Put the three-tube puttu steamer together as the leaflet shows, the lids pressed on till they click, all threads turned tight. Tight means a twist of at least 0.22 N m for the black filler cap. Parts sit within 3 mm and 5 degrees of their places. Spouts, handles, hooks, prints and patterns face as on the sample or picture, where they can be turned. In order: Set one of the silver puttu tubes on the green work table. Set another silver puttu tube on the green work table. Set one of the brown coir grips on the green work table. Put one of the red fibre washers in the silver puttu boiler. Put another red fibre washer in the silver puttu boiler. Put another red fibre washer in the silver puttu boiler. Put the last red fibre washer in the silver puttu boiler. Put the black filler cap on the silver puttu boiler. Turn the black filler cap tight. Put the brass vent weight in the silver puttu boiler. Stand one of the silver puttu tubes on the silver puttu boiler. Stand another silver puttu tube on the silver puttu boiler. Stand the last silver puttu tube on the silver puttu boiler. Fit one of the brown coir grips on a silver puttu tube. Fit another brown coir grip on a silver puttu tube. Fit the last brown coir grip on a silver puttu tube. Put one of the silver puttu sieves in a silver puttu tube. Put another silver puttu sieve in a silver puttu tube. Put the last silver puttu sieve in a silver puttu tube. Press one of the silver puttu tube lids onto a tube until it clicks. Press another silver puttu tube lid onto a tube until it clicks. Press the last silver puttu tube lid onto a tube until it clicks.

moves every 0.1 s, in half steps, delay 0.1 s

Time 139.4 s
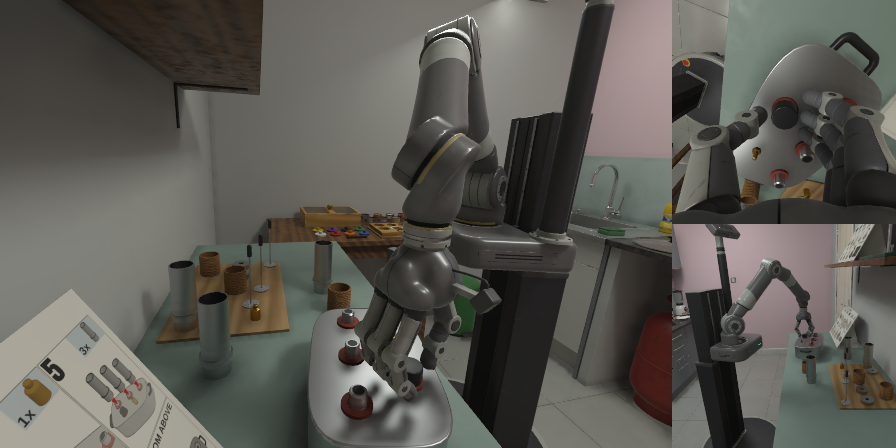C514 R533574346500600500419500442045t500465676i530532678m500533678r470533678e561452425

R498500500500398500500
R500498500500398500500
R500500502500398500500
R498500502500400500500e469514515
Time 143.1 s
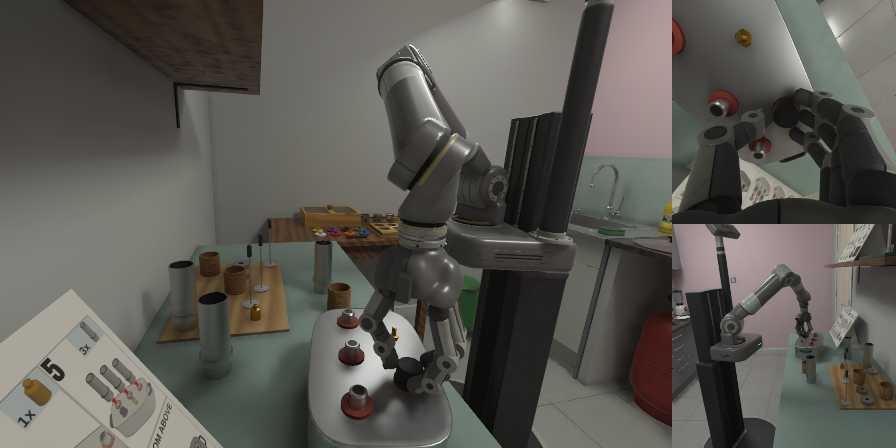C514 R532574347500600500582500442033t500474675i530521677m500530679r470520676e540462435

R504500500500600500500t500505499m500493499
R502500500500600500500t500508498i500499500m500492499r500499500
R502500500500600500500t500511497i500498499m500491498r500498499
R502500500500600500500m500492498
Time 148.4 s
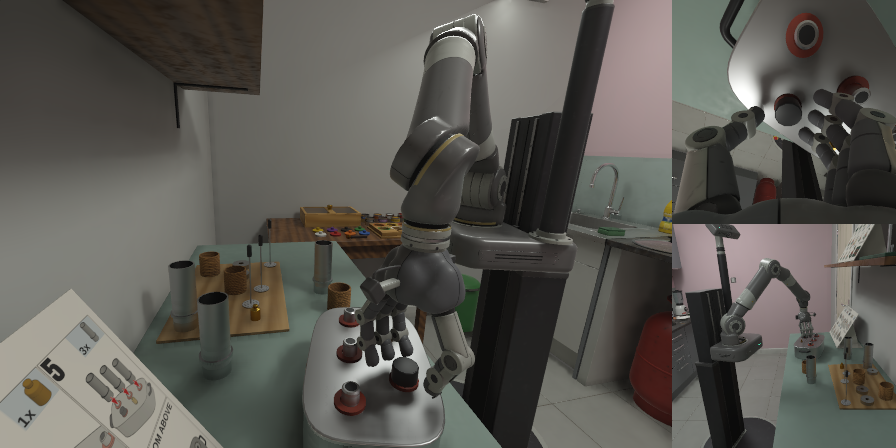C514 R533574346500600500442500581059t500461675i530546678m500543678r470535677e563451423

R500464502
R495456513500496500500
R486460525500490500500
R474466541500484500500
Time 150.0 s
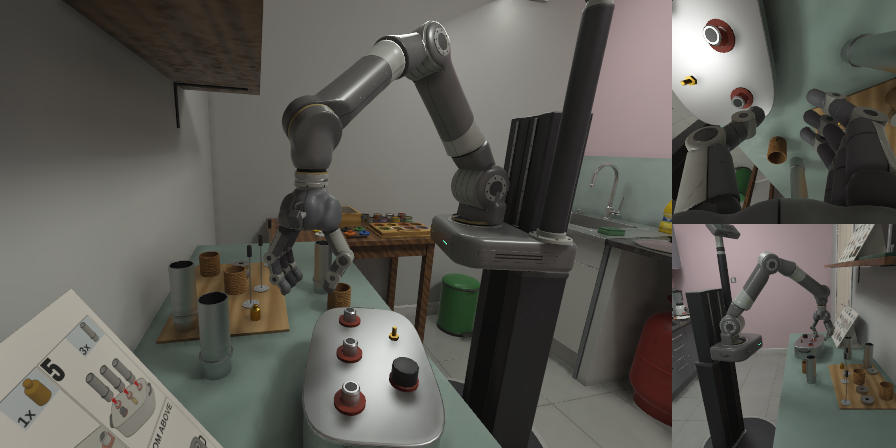C514 R492563391501600500402501522053t500461676i530538678m500538678r470536678e552446452

R427522570500464500500
R429528571500466500500
R429530571500466502500
R432532563500470502500
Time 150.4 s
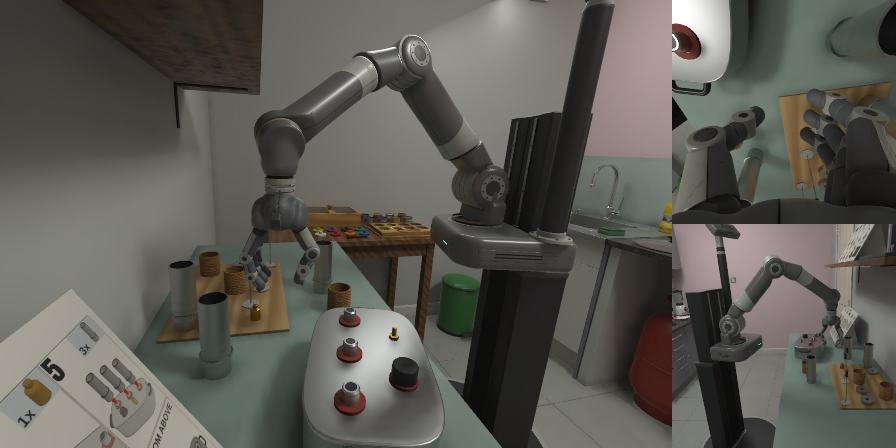C514 R475568406501600500400501494053t500461676i530538678m500538678r470536678e543451460

R439536554500474502500
R450538541500480502500
R461534530500484500500
R478518516
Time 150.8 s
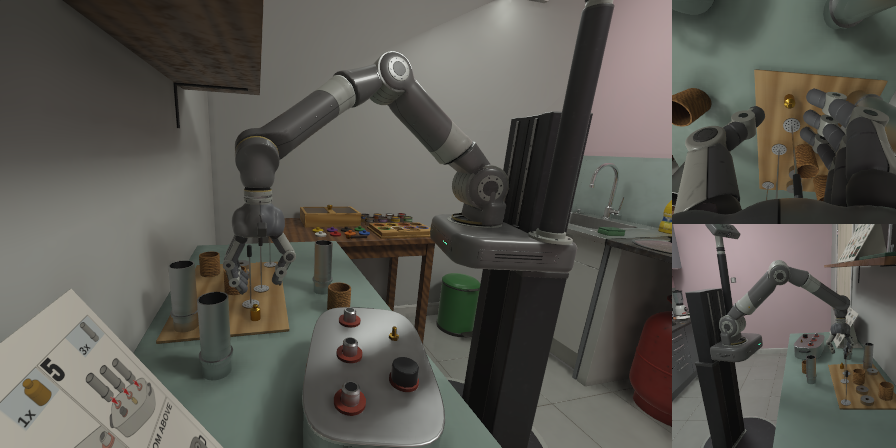C514 R462576419500600499403500474053t500461676i530538678m500538678r470536678e534459465

R494506503500498502500
R502498498
hold
hold
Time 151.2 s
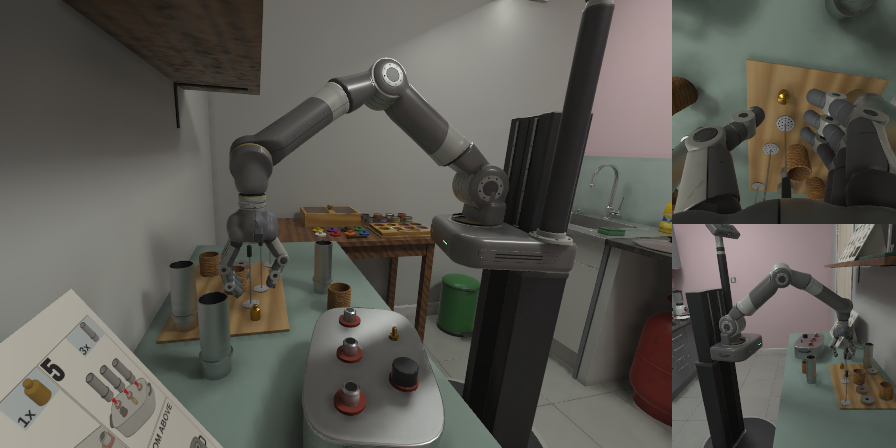C514 R459579421500600500405500470053t500461676i530538678m500538678r470536678e532461466

hold
R502514500t500504500i500492500m500492500r500496500
R500528500i500490500m500490500
R500536500t500504500i500495500m500495500r500496500
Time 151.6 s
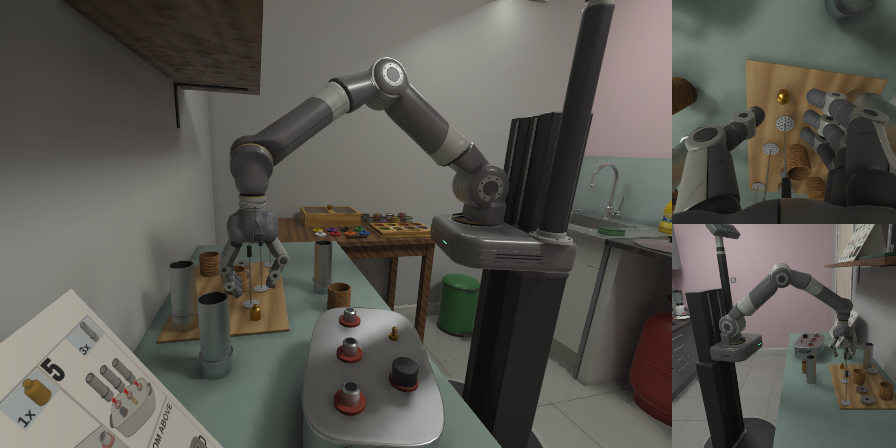C514 R459580421500600500405500470051t500462676i530536678m500536678r470536678e532462465

R500536500t500504500i500495500m500496500r500496500
R502534500t500504500m500497500r500496500
R500532500t500504500r500496500e488518501
R500530502m500499500r500499500e486518503
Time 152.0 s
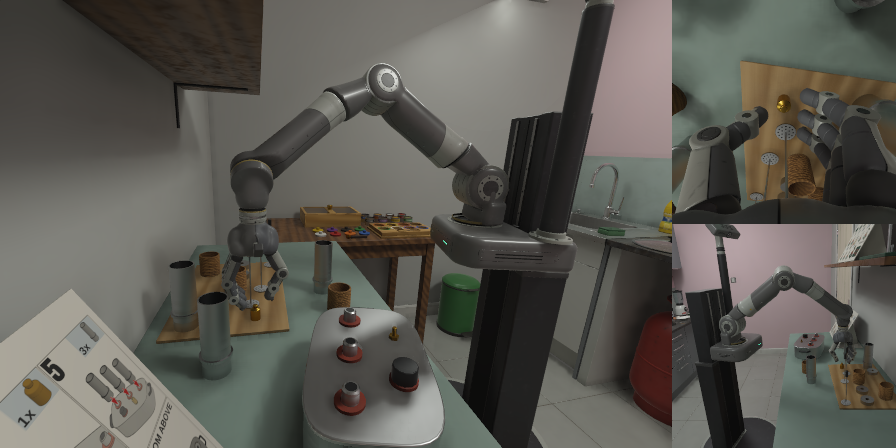C514 R459588421500600500405500470039t500467676i530528678m500529678r470531678e529465465

R500524502t500512497i500493499m500494499r500494499
R500520500t500503500i500498500m500499500r500499500
R500520500t500511497i500495499m500494499r500494499
R500516500t500496502i500504501m500503501r500501501
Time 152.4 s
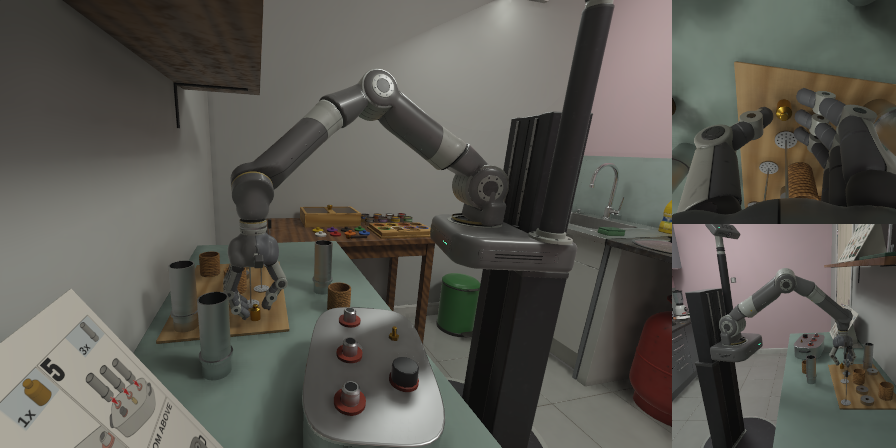C514 R459594421500600500405500470028t500474674i530524678m500525677r470526677e527468465

R500510500
R500506500t500494502
hold
hold
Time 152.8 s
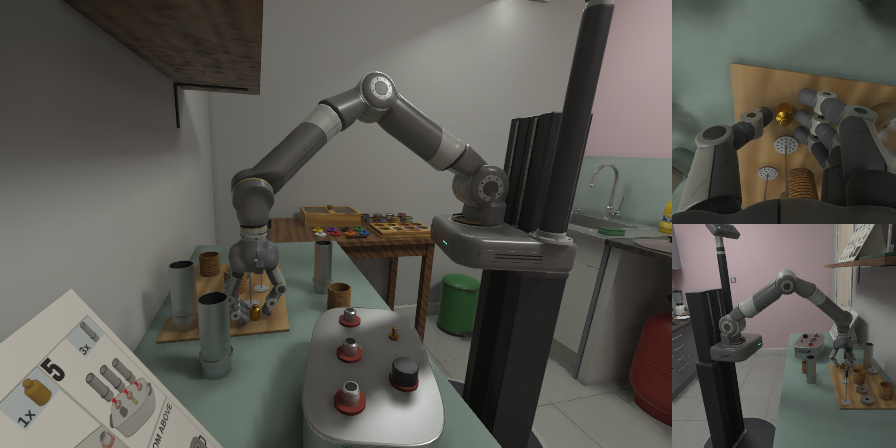C514 R459596421500600500405500470032t500472676i530527678m500527678r470527678e526470465

hold
Rt500505500i500494500m500495500r500495500
hold
Rt500505500i500494500m500494500r500495500
Rt500505500i500494500m500494500r500495500
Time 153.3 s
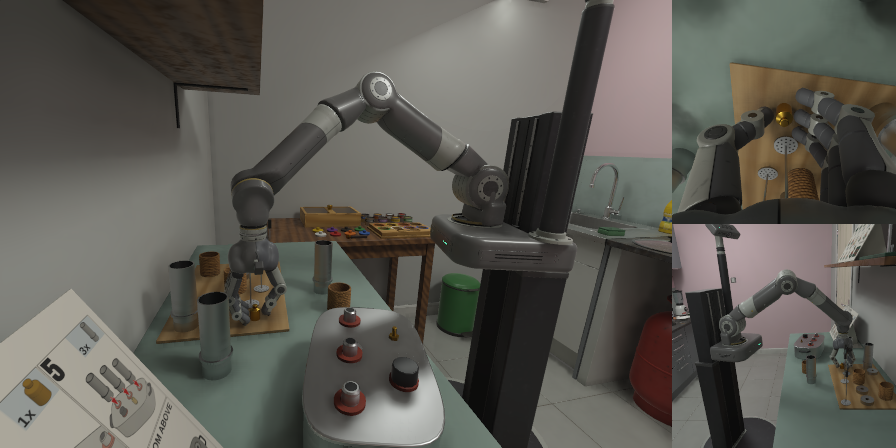C514 R459597421500600500405500470026t500474676i530523679m500523678r470523678e526470465

Rt500505500m500495500r500495500
Rt500510497i500494498m500495498r500495498
Rt500521490i500489495m500488495r500490496
Rt500527487i500487494m500485494r500488495
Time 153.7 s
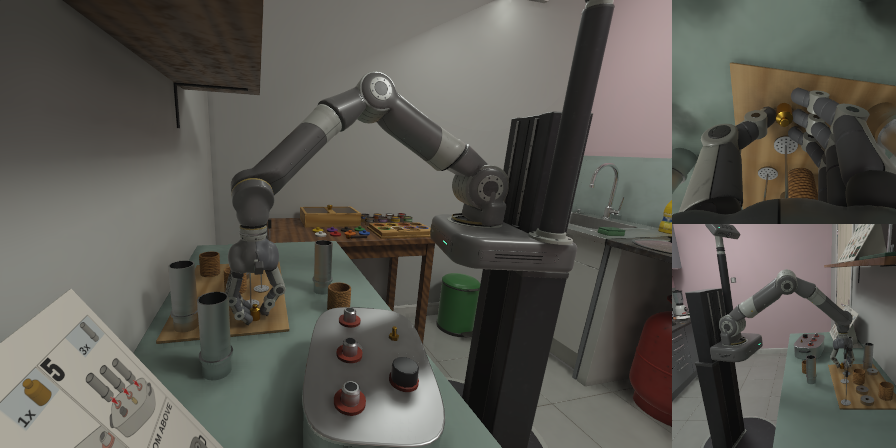C514 R459597421500600500405500470020t500479676i530516678m500522679r470517677e526470465

R500494500t500519491i500492497r500493497
R500482500t500514495m500478493r500496499
R500468500t500508498i500500501m500480494r500499501
R500454500t500506498i500501501m500481494r500501501
